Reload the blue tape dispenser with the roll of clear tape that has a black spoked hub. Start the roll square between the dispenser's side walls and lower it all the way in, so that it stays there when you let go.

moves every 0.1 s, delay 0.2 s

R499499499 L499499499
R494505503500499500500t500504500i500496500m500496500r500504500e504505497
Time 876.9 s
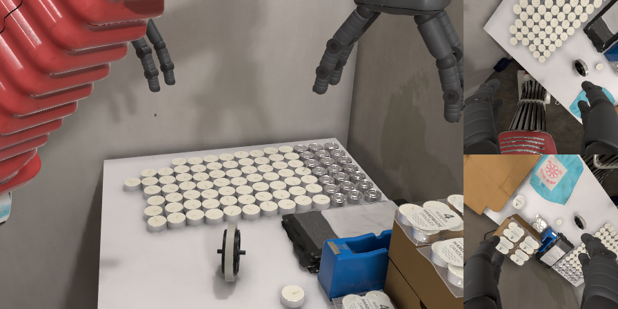C528 R546552387500600500417500556126t518426647i518574647m482574647r482426647e495497322 L459569454500600500583500444126t518574647i518426647m482426647r482574647e382523480

R487514510501497500500t500507500i500493500m500493500r500507500e509511494
R479523516501495500500t500510500i500491500m500491500r500509500e508510495
R473530521501493499500t500510500i500490500m500490500r500510500e505506499
R468535525502491499500t500508500i500490500m500490500r500510500
R465538528502490500500t500506500i500489500m500489500r500511500 L500498500
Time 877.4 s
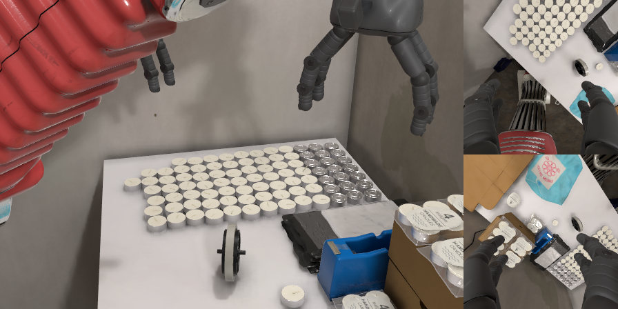C528 R539560392500600500414500551113t518435647i518565647m482565647r482435647e497500321 L459569454500600500583500444126t518574647i518426647m482426647r482574647e382524480

R465540527502489500500t500505500i500489500m500489500r500511500
R465541528503487499500t500506500i500489500m500489500r500511500
R464541528503487499500t500507500i500489500m500489500r500511500
R465540528503488500500t500508500i500489500m500489500r500511500
R467542527503488500500t500508500i500489500m500489500r500511500e516512527
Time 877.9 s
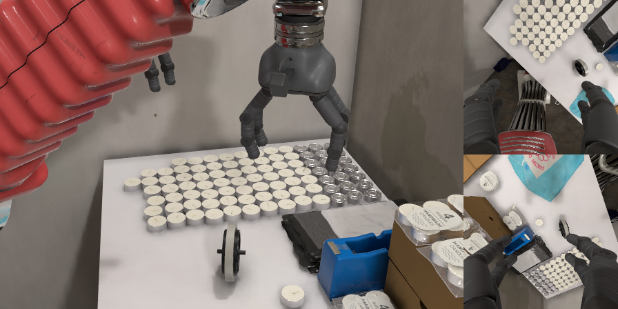C528 R520582407502600504405500532086t518446647i518548647m482548647r482452647e500501327 L459569454500600500583500444126t518574647i518426647m482426647r482574647e382524480

R469545525503488499500t500508500i500489500m500489500r500511500e519517529
R475546521502490500500t500508500i500489500m500489500r500511500e519521529
R481543516502493500500t500508500i500488500m500488500r500512500e517521527
R489536511502495500500t500509500i500494500m500494500r500506500e514520520
R494528506t500510499i500494499m500494499r500506499e513521513
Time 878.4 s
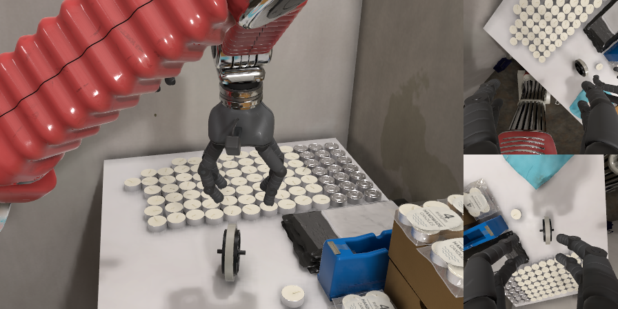C528 R504607421501600507401500512057t518459647i518532647m482532647r482468647e508507343 L459569454500600500583500444126t518574647i518426647m482426647r482574647e382524480

R498517502t500511500e510517505
R500506500t500501499e504507501
Rt500507498i500487497m500487497r500513497
Rt500502500i500499500m500499500r500501500
Rt500504501i500502501m500502501r500498501
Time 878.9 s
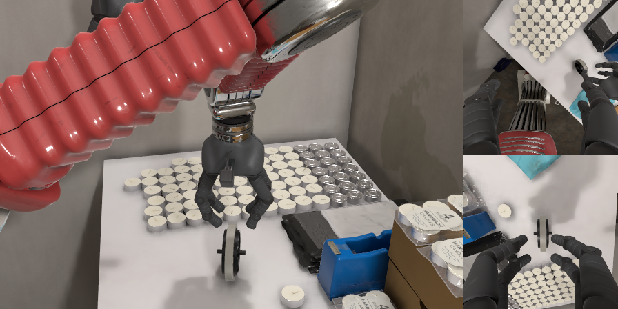C528 R502618423501600508400500509038t518470646i518524646m482524646r482476646e513515349 L459569454500600500583500444126t518574647i518426647m482426647r482574647e382524480

Rt500500501i500501501m500501501r500499501
Rt500502501i500503501m500503501r500497501
R499497499t500502500
hold
Ri500501500m500501500r500499500
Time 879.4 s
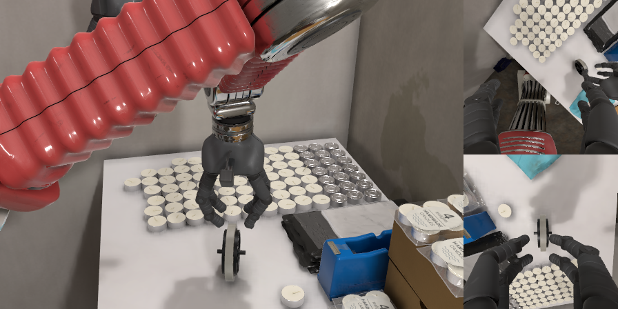C528 R502617423501600509400500509031t518475647i518522647m482522647r482478647e513515349 L459569454500600500583500444126t518574647i518426647m482426647r482574647e382524480

hold
hold
R498506500
R496514501
R496518501
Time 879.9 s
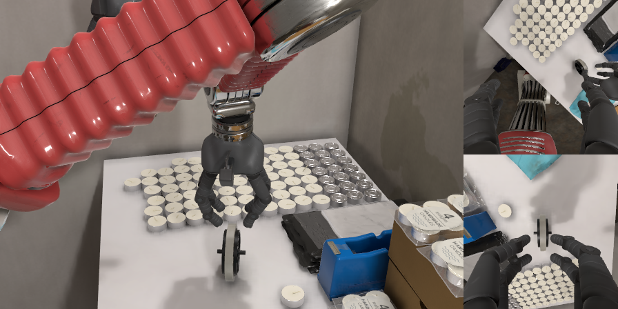C528 R502617423501600509400500509032t518476647i518524647m482524647r482476647e513515349 L459569454500600500583500444126t518574647i518426647m482426647r482574647e382524480

R498518501t500502500i500498500m500498500r500502500e506511508
R499515501t500505500i500495500m500495500r500505500e506512506
R500511500t500505500i500495500m500495500r500505500e504508505
R499504500t500503499i500495499m500495499r500505499
Rt500507498i500490497m500490497r500510497
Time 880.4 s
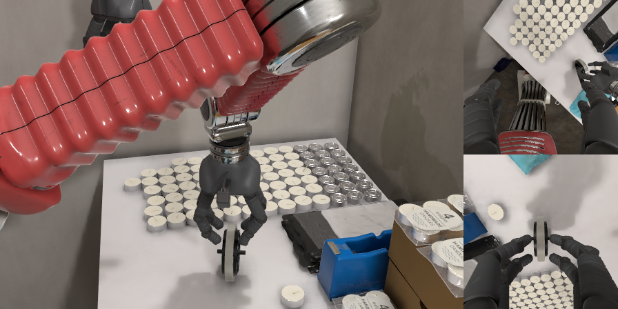C528 R501627424501600508400500509025t518480647i518521647m482521647r482479647e515519354 L459569454500600500583500444126t518574647i518426647m482426647r482574647e382524480

R499499499t500501500i500498500m500498500r500502500
Rt500504499i500495498m500495498r500505498
Rt500504498i500494498m500495498r500505498
Rt500505498m500494498r500506498
Rt500504499i500494499m500495499r500506499
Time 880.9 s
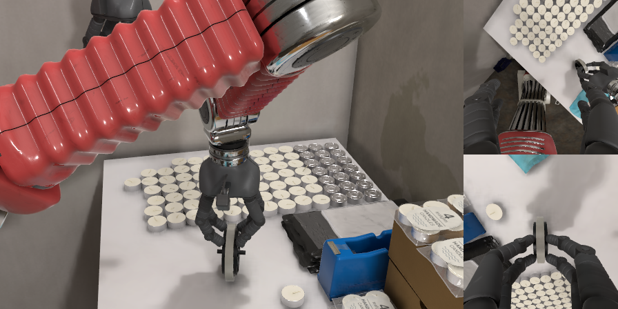C528 R501628424501600509400500509016t518484646i518516645m482515645r482485645e515520355 L459569454500600500583500444126t518574647i518426647m482426647r482574647e382523480

Rt500504499i500494498m500494498r500507498
Rt500504499i500492497m500492497r500509497
Rt500504499
R500498499
R502489499
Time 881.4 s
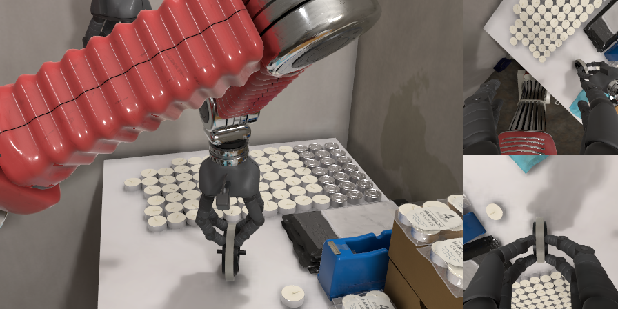C528 R501627424501600509400500509011t519486645i518514645m482514645r482485645e515520355 L459569454500600500583500444126t518574647i518426647m482426647r482574647e382523480

R504478499499498499500
R506469500496490495500
R508467501493482492500e492486502
R510471501492478490500e496494502
R513476500491477490500e499499503
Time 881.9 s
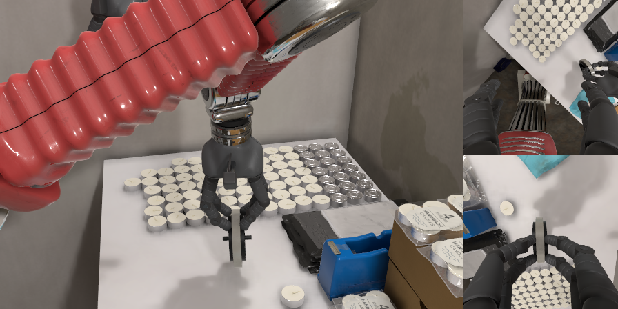C528 R503618424505600505400505498011t519486645i518514645m482514645r482485645e514516352 L459569454500600500583500444126t518574647i518426647m482426647r482574647e382523480

R514481499491477490500e501503505
R514484499491477490500e501502504
R515487498491477490500e498498505 L499499499
R516489498491477489500e500500504
R515492498492477489500e503505501
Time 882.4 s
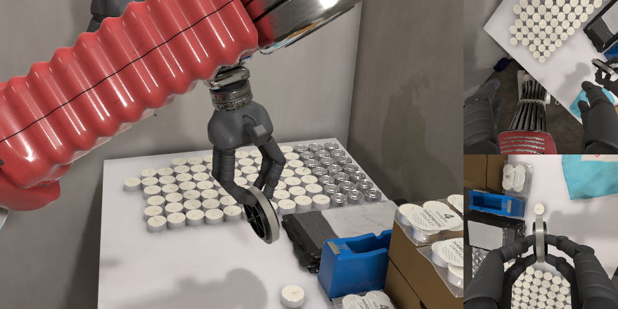C528 R511607424523597495413519455011t519486645i518514645m482514645r482485645e513515354 L459569454500600500583500444126t518574647i518426647m482426647r482574647e382524480

R515494497492477490500e502504500
R517495495491477490500
R517496495491477490500
R517497495491476489500
R517498495492477490500
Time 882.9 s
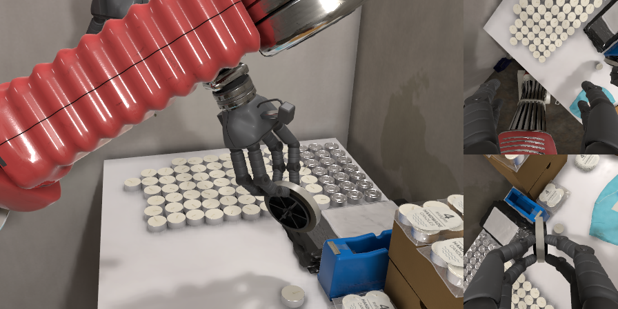C528 R521604422544589494445522419011t519486645i518514645m482514645r482485645e513516354 L459569454500600500583500444126t518574647i518426647m482426647r482574647e382524480

R519500494491477490500
R521501493491477489500
R522501492491477489500
R524502491492477490500
R528502491492478490500
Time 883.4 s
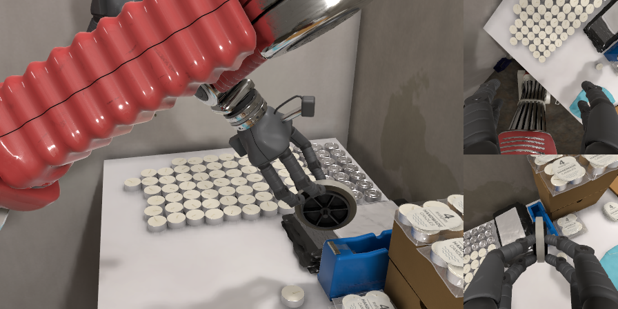C528 R532604420562579504489513401011t519486645i518514645m482514645r482485645e513515350 L459569454500600500583500444126t518574647i518426647m482426647r482574647e382524480

R532502491492479491500
R529501493495487494500
R525500495
R514499498
hold
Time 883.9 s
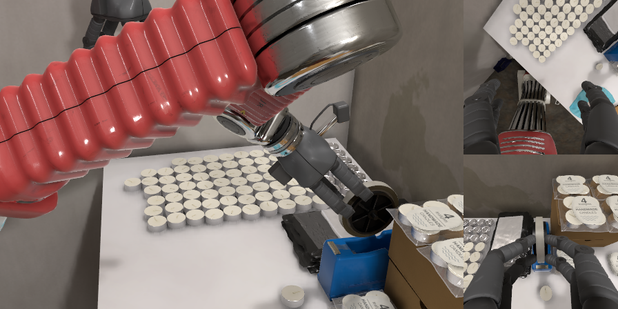C528 R548606416569571516523500403011t519486645i518513645m482514645r482485645e515518339 L459569454500600500583500444126t518574647i518426647m482426647r482574647e382524480

R499498499
hold
hold
hold
R499499500
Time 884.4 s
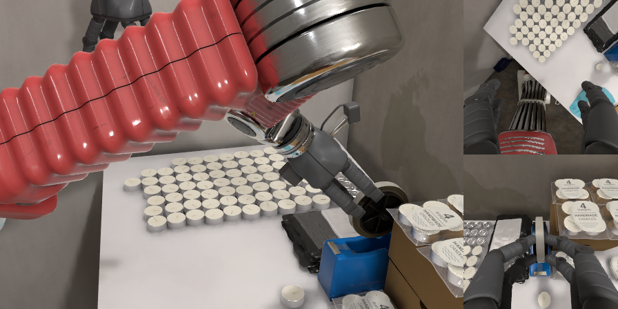C528 R551606416569570516523500403011t519486645i518513645m482514645r482485645e515519338 L459569454500600500583500444126t518574647i518426647m482426647r482574647e382524480

hold
hold
hold
R500504501500500502500
R502510502499501504500
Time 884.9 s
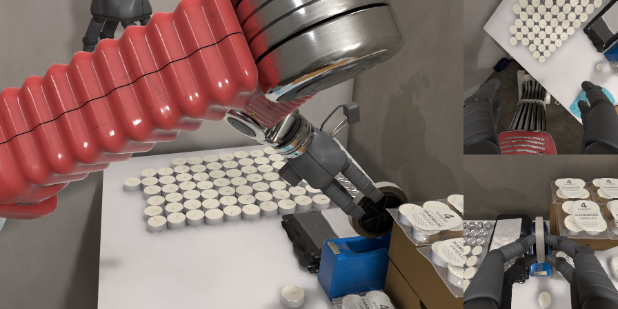C528 R550606416569570516523500403011t519486645i518513645m482514645r482485645e515519338 L459569454500600500583500444126t518574647i518426647m482426647r482574647e382524480

R504514502499502505500
R506516502499501504500
R506517501
R506516501
R507514501500500500500
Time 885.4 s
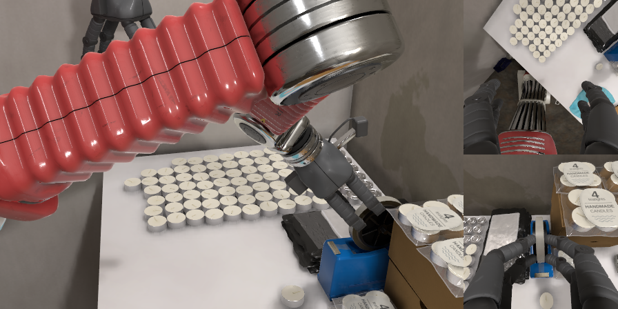C528 R552613417564575514521500402011t519486645i518513645m482514645r482485645e517521341 L459569454500600500583500444126t518574647i518426647m482426647r482574647e382524480

R506512501
R505510501
R503508500
R502505500
R500502500
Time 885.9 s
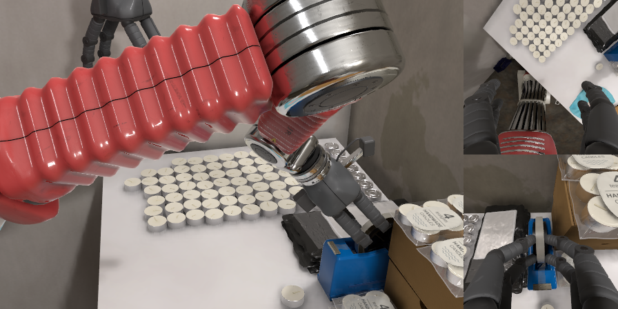C528 R556621418564575513521500402011t519486645i518513645m482514645r482485645e519525345 L459569454500600500583500444126t518574647i518426647m482426647r482574647e382524480

R499500499
hold
hold
R500500499t500503499i500494498m500493498r500507498
Rt500499500i500499500m500498500r500502499
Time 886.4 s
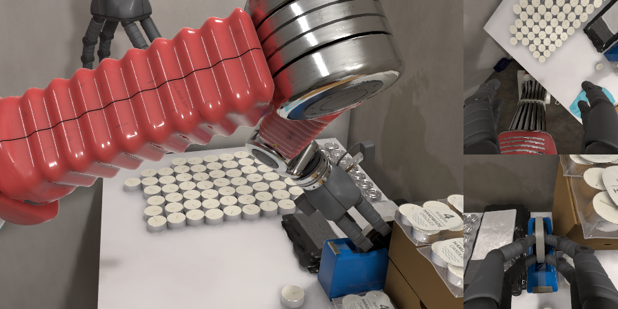C528 R556622419565575514521500402011t519486645i518513645m482514645r482485645e519526346 L459569454500600500583500444126t518574647i518426647m482426647r482574647e382523480

Rt500495501i500505501m500504501r500497501
Rt500494501i500507502m500506501r500495501
Rt500494501i500507501m500507501r500494501
Rt500495501i500504501m500504501r500495501
R496494499t500497501i500501500r500498500
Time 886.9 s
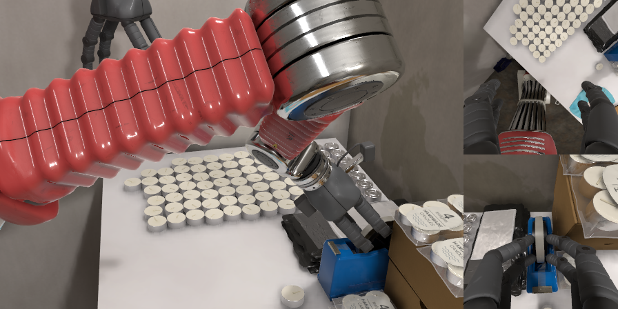C528 R556623418564575514521500402020t519482646i518518646m482517646r482482646e519527346 L459569454500600500583500444126t518574647i518426647m482426647r482574647e382524480

R490486498t500500501
R483475496t500497500i500504500m500504500r500496500
R477465495t500494500i500508500m500507500r500493500
R475458494t500491500i500511500m500510500r500490500
R476455495t500490500i500512500m500511500r500489500
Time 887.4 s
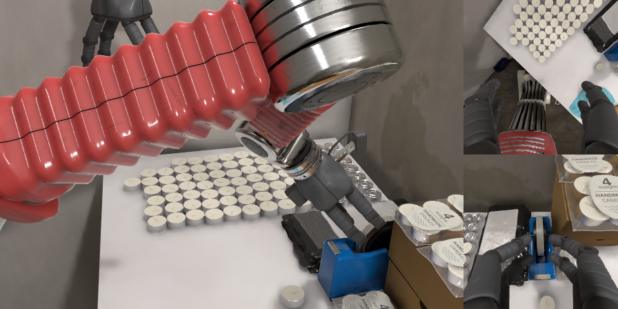C528 R551616417564575514521500402029t519477647i518522646m482522647r482478647e518524344 L459569454500600500583500444126t518574647i518426647m482426647r482574647e382524480

R480458495t500489500i500511500m500512500r500489500
R485464497r500492500
R490476498
R496489499
hold
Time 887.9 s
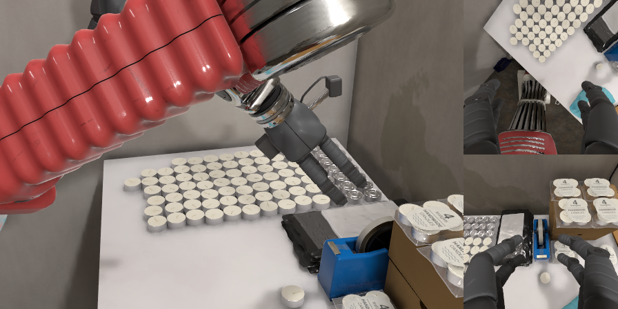C528 R541595415564575514521500402058t519462647i518537646m482537647r482463647e512514335 L459569454500600500583500444126t518574647i518426647m482426647r482574647e382524480

hold
hold
hold
hold
hold
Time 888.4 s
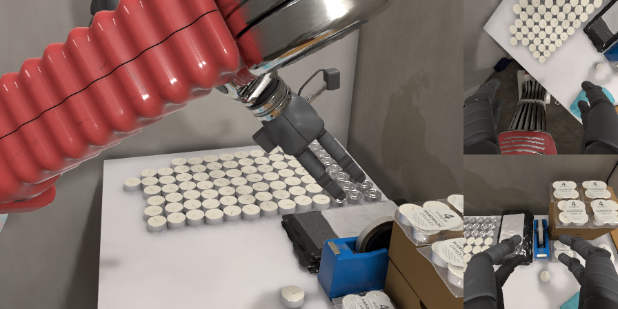C528 R540594415564575514521500402060t519462647i518537646m482538647r482462647e511513334 L459569454500600500583500444126t518574647i518426647m482426647r482574647e382524480

hold
hold
hold
hold
hold
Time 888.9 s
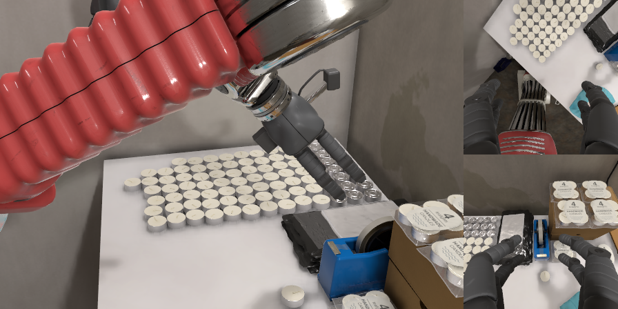C528 R540594415564575514521500402060t519462647i518537646m482538647r482462647e511513334 L459569454500600500583500444126t518574647i518426647m482426647r482574647e382524480

hold
hold
hold
hold
hold
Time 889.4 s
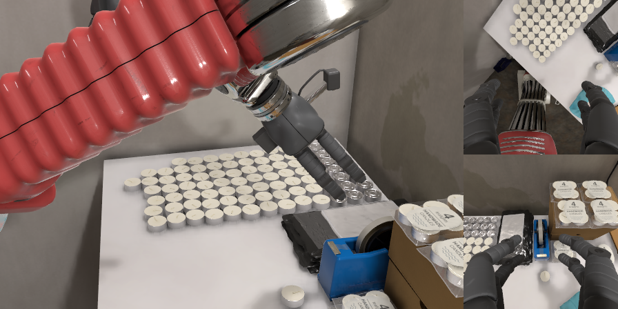C528 R540594415564575514521500402060t519462647i518537646m482538647r482462647e511513334 L459569454500600500583500444126t518574647i518426647m482426647r482574647e382524480

done
